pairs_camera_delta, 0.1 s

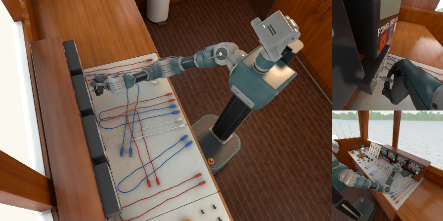R -371 -103 1265, -51 53 67, -35 -85 40, 2, tips 18 34 106, 18 57 108, 6 46 63, -10 43 56, -22 42 51. Base. Camera 1985, 8 -46 -89

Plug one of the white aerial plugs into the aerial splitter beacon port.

position x=-2 y=+1 z=-1 rotation rx=-0.5 ry=-1.1 rz=+0.2 grip=-2 thumb thumb_x=+0 thumb_y=+5 thumb_z=-2 index index_x=+1 index_y=-6 index_z=-3 middle middle_x=+0 middle_y=+0 middle_z=+0 ring ring_x=+0 ring_y=+0 ring_z=+0 little little_x=+0 little_y=+0 little_z=+0 | base forward=+0 left=+0 turn_left=+0.0
